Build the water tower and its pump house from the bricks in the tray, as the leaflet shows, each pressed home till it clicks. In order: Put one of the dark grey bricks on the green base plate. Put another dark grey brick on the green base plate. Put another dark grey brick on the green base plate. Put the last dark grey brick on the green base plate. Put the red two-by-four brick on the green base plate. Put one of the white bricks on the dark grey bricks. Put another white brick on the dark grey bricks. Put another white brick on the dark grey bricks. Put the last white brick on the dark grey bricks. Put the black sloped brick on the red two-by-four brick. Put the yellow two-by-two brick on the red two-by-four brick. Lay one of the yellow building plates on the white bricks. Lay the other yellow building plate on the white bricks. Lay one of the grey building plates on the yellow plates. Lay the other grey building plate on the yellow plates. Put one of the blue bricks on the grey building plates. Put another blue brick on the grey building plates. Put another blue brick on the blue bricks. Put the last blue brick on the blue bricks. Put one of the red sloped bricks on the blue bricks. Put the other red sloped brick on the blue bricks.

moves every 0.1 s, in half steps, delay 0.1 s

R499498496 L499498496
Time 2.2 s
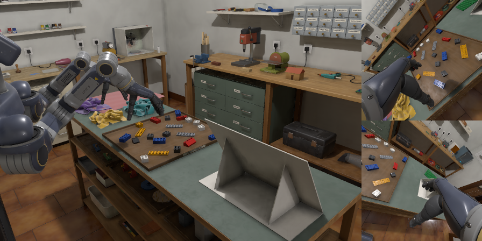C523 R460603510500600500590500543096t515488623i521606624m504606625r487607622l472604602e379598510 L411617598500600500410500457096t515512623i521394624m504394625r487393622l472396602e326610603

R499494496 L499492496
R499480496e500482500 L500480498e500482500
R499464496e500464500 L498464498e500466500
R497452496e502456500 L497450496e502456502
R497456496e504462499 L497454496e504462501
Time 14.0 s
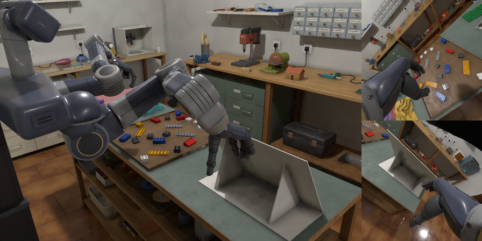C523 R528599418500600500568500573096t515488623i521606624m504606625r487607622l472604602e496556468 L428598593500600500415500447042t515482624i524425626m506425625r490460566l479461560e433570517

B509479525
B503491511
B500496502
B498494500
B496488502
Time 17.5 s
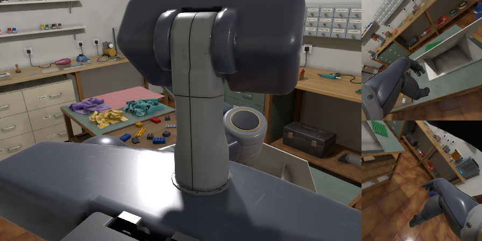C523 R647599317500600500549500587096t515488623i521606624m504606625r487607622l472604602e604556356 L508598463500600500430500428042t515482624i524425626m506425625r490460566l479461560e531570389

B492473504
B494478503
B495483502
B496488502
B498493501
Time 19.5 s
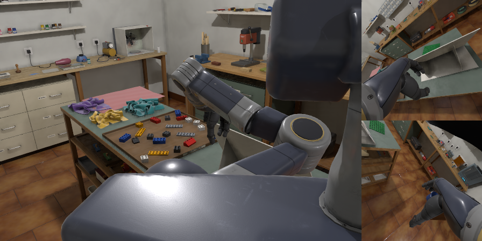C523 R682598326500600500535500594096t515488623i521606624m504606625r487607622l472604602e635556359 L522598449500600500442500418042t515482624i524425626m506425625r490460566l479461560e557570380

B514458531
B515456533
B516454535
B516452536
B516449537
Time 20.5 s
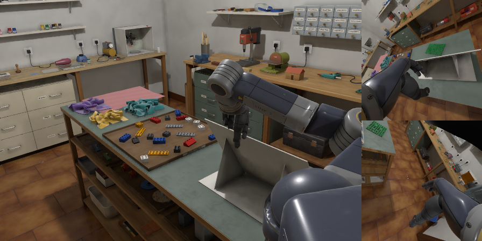C523 R726599368500600500508500600096t515488623i521606624m504606625r487607622l472604602e671556388 L538598443500600500467500406042t515482624i524425626m506425625r490460566l479461560e591570386

B521440545
L497498496 B521438546
B522436547
B522436548
B523435549
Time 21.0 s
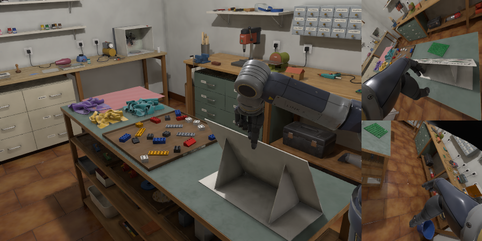C523 R746599400500600500490500600096t515488623i521606624m504606625r487607622l472604602e689556410 L549598441500600500484500401042t515482624i524425626m506425625r490460566l479461560e611570395

B523434550
B523433550
B523433550
B524432551
B524431551
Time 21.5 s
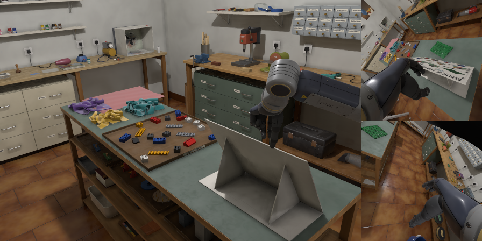C523 R762599439500600500471500596096t515488623i521606624m504606625r487607622l472604602e704556438 L560598441500600500503500400042t515482624i524425626m506425625r490460566l479461560e630570408

B524431551
B524432551
B524432551
B524432551
B524432551
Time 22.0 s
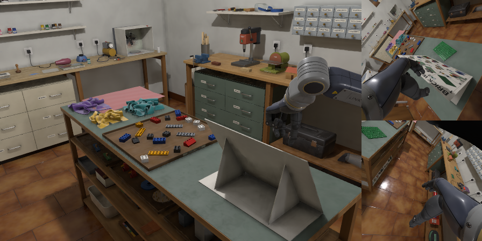C523 R770599485500600500452500588096t515488623i521606624m504606625r487607622l472604602e713556469 L572598444500600500524500403042t515482624i524425626m506425625r490460566l479461560e646570425

B524432550
B523433550
B523434550
B523435549
B522435548
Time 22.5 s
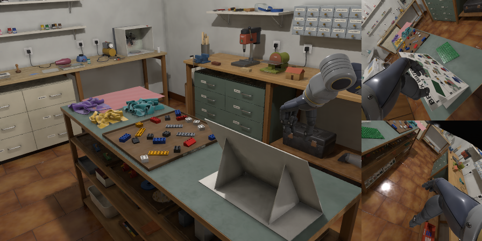C523 R770599523500600500437500578096t515488623i521606624m504606625r487607622l472604602e716556500 L582598449500600500541500409042t515482624i524425626m506425625r490460566l479461560e659570444

B522436547
B522438546
B521440545
B520441545
B520442544
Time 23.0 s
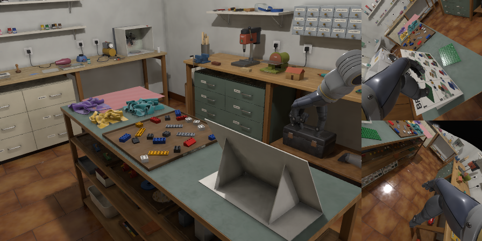C523 R762599561500600500425500566096t515488623i521606624m504606625r487607622l472604602e714556528 L591598455500600500556500417042t515482624i524425626m506425625r490460566l479461560e667570463

B519443542
B518445540
B518447539
B517449538
B516451537
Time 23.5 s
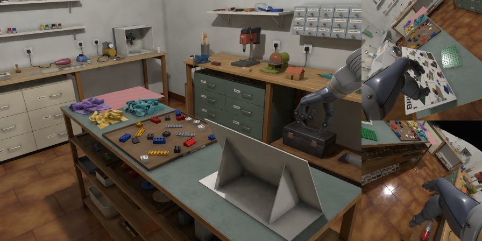C523 R751599593500600500415500553096t515488623i521606624m504606625r487607622l472604602e708556553 L598598461500600500568500427042t515482624i524425626m506425625r490460566l479461560e672570482

B516454535
B515456533
B514458531
B513460529
B512463527
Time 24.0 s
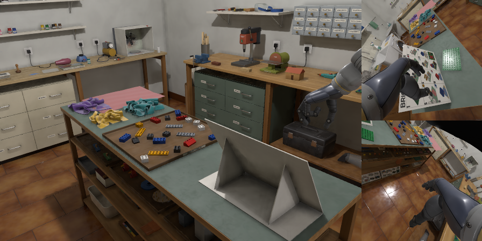C523 R737599617500600500409500542096t515488623i521606624m504606625r487607622l472604602e700556572 L602598467500600500577500436042t515482624i524425626m506425625r490460566l479461560e673570496

B511465526
B510468524
B509471522
B509474519
B508476517
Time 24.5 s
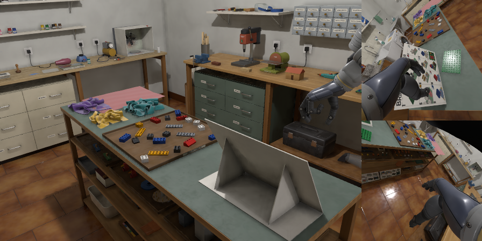C523 R726599634500600500406500533096t515488623i521606624m504606625r487607622l472604602e693556584 L605598472500600500583500444042t515482624i524425626m506425625r490460566l479461560e673570507

B507479516
B505482514
B504485511
B504488509
B503491507
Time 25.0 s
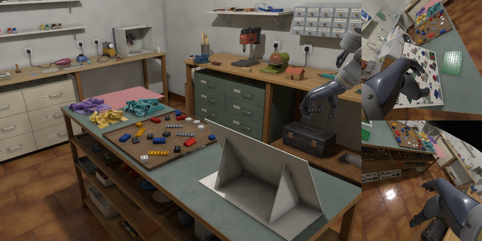C523 R718599643500600500404500528096t515488623i521606624m504606625r487607622l472604602e689556591 L606598475500600500585500448042t515482624i524425626m506425625r490460566l479461560e673570513

B502494504
hold
hold
hold
hold
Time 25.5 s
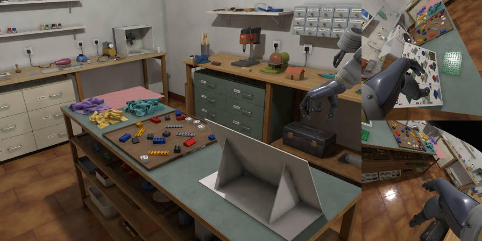C523 R717599644500600500404500527096t515488623i521606624m504606625r487607622l472604602e688556592 L606598475500600500586500449042t515482624i524425626m506425625r490460566l479461560e673570514

B502498500
B506495501
B509492501
B513489501
B517486502
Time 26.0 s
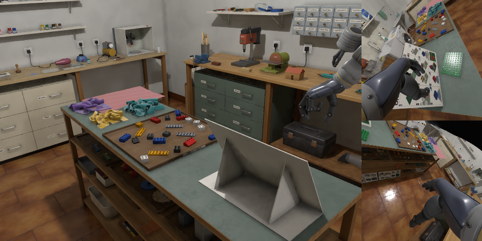C523 R715598647500600500404500527096t515488623i521606624m504606625r487607622l472604602e685556596 L605598478500600500586500449042t515482624i524425626m506425625r490460566l479461560e670570518

B520483503
B523480503
B527477503
B530474503
B533472503
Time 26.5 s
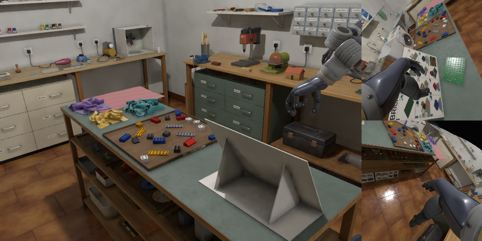C523 R704598660500600500403500526096t515488623i521606624m504606625r487607622l472604602e675556610 L596598490500600500587500450042t515482624i524425626m506425625r490460566l479461560e660570531

B536470504
B538467504
B541465505
B544463505
B546461505
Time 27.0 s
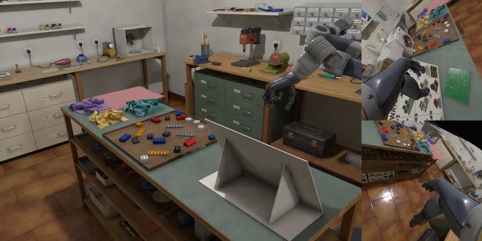C523 R686599682500600500403500525096t515488623i521606624m504606625r487607622l472604602e657556632 L581598510500600500587500451042t515482624i524425626m506425625r490460566l479461560e644570553

B548459505
B550457506
B552456506
B553455506
B554454506
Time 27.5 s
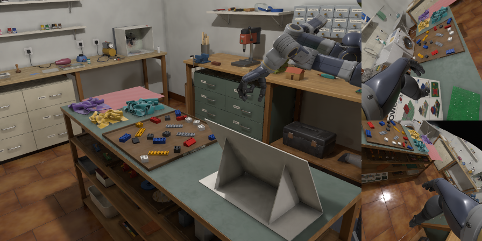C523 R662599711500600500403500523096t515488623i521606624m504606625r487607622l472604602e634556660 L560598536500600500588500453042t515482624i524425626m506425625r490460566l479461560e622570581

B555453506
B556452506
B557451506
B557451506
B557452506
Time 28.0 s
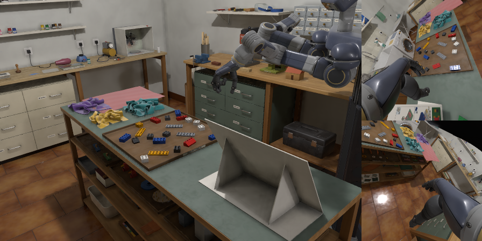C523 R635599742500600500402500520096t515488623i521606624m504606625r487607622l472604602e608556691 L537598565500600500589500455042t515482624i524425626m506425625r490460566l479461560e598570611

B557452506
B557452506
B556453507
B555454506
B554454506
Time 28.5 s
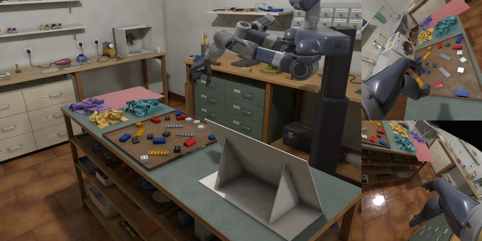C523 R606599772500600500402500518096t515488623i521606624m504606625r487607622l472604602e581556720 L513598593500600500590500457042t515482624i524425626m506425625r490460566l479461560e573570641

B552455506
B550457506
B549458505
B547460505
B545462505
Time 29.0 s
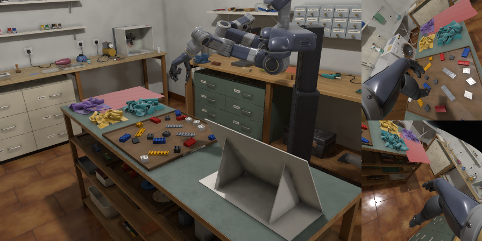C523 R580599799500600500401500516096t515488623i521606624m504606625r487607622l472604602e556556747 L491598619500600500591500459042t515482624i524425626m506425625r490460566l479461560e550570667

B543464505
B540466504
B537468504
B534471504
B531473504
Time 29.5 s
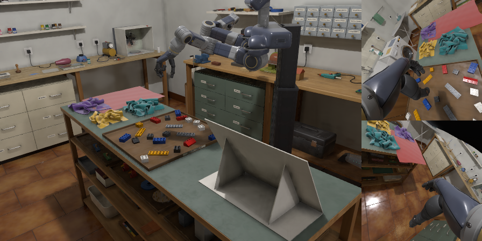C523 R559599821500600500401500514096t515488623i521606624m504606625r487607622l472604602e536556767 L472598638500600500592500461042t515482624i524425626m506425625r490460566l479461560e531570687

B528476503
B525479503
B522482502
B518484502
B515487502
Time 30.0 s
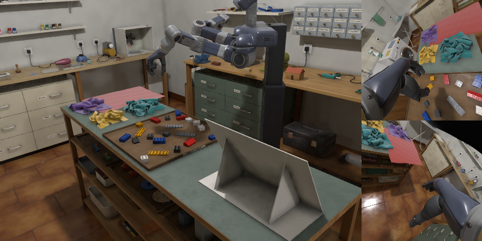C523 R545599834500600500401500513096t515488623i521606624m504606625r487607622l472604602e524556779 L461598650500600500592500462042t515482624i524425626m506425625r490460566l479461560e520570699

B511491501
B507494500
B503497500
hold
hold
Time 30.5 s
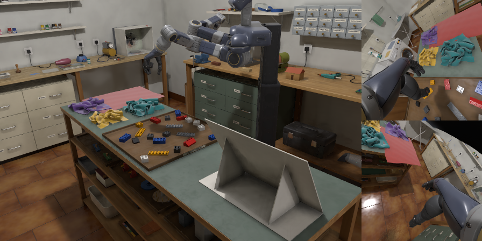C523 R541599838500600500401500513096t515488623i521606624m504606625r487607622l472604602e521556782 L457598654500600500593500462042t515482624i524425626m506425625r490460566l479461560e517570702

hold
hold
L502502498500498500500
L507518484500492500500
L513536469500484500500
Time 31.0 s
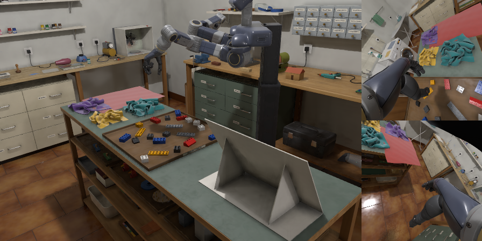C523 R541599838500600500401500513096t515488623i521606624m504606625r487607622l472604602e521556782 L457599653500600500593500463042t515482624i524425626m506425625r490460566l479461560e517571702

L516556454500470500500
L520572445500458500500e501544508
L523580441500448500500e507554513
L523582439500444500500e508558511
L523582439500442500500e510558510
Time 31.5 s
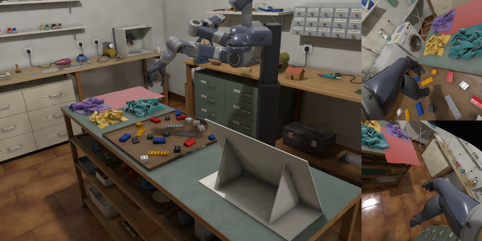C523 R541599837500600500401500513096t515488623i521606624m504606625r487607622l472604602e521556782 L462617640500600500600500499042t515482624i524425626m506425625r490460566l479461560e517584704

L521580441498442500500e514556512
L521580441498442500500e513556506
L523580441500442500500e510552500
L523582439500442500500e510550500
L523582439498444500500e507546493
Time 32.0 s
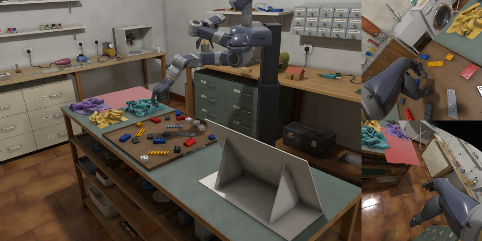C523 R541599837500600500401500513096t515488623i521606624m504606625r487607622l472604602e521556782 L468639624500600501586499551042t515482624i524425626m506425625r490460566l479461560e520598705

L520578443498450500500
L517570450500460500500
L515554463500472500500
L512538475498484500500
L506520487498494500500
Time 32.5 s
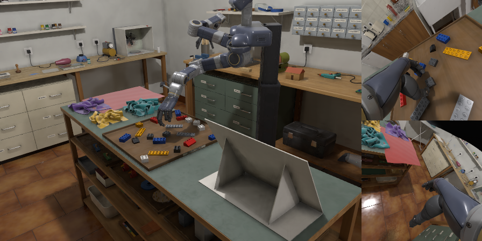C523 R541599837500600500401500513096t515488623i521606624m504606625r487607622l472604602e521556782 L472657611500600500561500579042t515482624i524425626m506425625r490460566l479461560e520607701

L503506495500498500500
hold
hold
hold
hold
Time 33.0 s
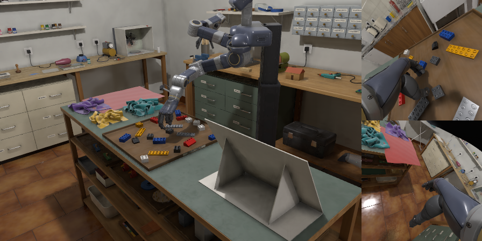C523 R541599837500600500401500513096t515488623i521606624m504606625r487607622l472604602e521556782 L472659611500600500559500581042t515482624i524425626m506425625r490460566l479461560e520607701

hold
hold
L507494513
L514490530500498500500e519488527
L519492547500496500500e534486540
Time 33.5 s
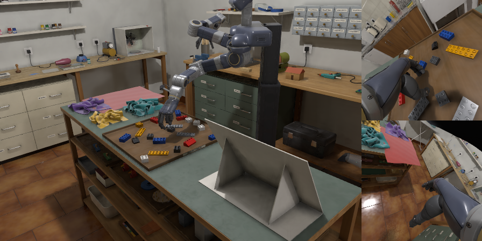C523 R541599837500600500401500513096t515488623i521606624m504606625r487607622l472604602e521556782 L473658613500600500559500581042t515482624i524425626m506425625r490460566l479461560e522606704

L523496557500496500500
L521502549
L516508534500498500500
L507506517
hold
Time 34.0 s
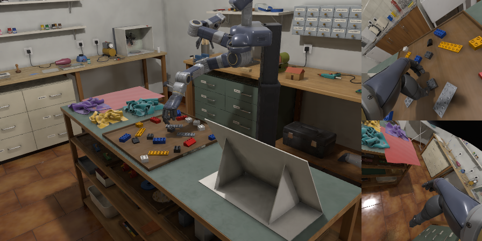C523 R541599838500600500401500513096t515488623i521606624m504606625r487607622l472604602e521556782 L478658625500600500557501582042t515482624i524425626m506425625r490460566l479461560e532606713

L502500498
hold
L502504498
L502524498
L504546497502500500500
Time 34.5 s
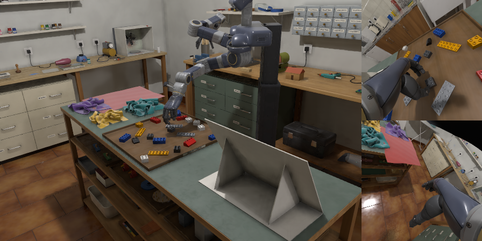C523 R541599838500600500401500513096t515488623i521606624m504606625r487607622l472604602e521556782 L477659625500600500557500582042t515482624i524425626m506425625r490460566l479461560e533607712

L504550499e503520493
L504540497t500496500i500505500m501504500e503514495
L502522498t500495500i500506500m501505500
Li500506500m500505500
Lt500496500i500506500m500505500
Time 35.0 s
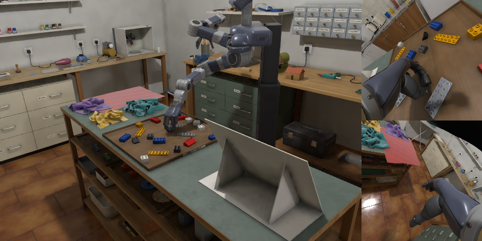C523 R541599837500600500401500513096t515488623i521606624m504606625r487607622l472604602e521556782 L478669625500600501557499582034t515479624i524429626m507429625r490460566l479461560e534611711

Lt500496500i500506500m500505500
L502500498i500506500m500505500
Lt500499500i500502500m500501500
Lt501488497i499506498m500504498r500500498l500500499
Lt502477494i498510496m499509496r500500497l500500497
Lt503471490i498514495m499513494r500500497
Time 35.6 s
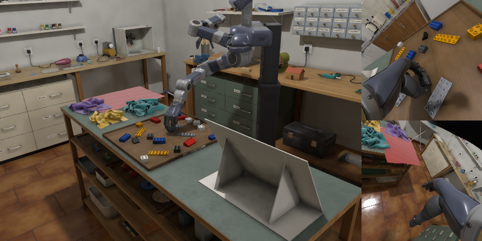C523 R541599837500600500401500513096t515488623i521606624m504606625r487607622l472604602e521556782 L478669625500600501557500582028t515476624i524434626m507433625r490460565l479461559e534611711

L502496498r500500497l501500497
L505474495t502472491i498515495m500513495r500500497l501499497
L512450488i498516495r500500497
L538442464500494500500r500500497l500500498
L568450438500488500500i498515495m499513495r500499497l500500498e468484484
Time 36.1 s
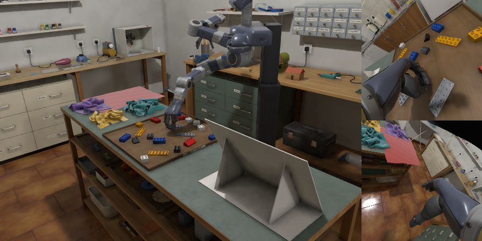C523 R541599838500600500401500513096t515488623i521606624m504606625r487607622l472604602e521556782 L480662623500600500556500583026t515475624i524435625m507434625r490460561l479460555e532608711

L587470421500484500500
L595490411500484500500
L598498406500482500500r500499498l500499498
L599500408500480500500e447522424
L599500410500480500500
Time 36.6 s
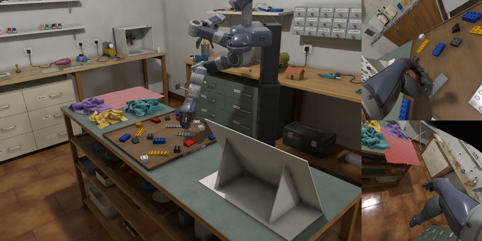C523 R541599837500600500401500513096t515488623i521606624m504606625r487607622l472604602e521556782 L504657601500600500543500590026t515475624i524435625m507434625r490459557l479460552e519612697

L599500410500480498500t503472490r499499499l500499499
L597500409500480498500
L599500408500478500500e465522378
L599500408500478500500e474514373
L599500410500478500500e486512370
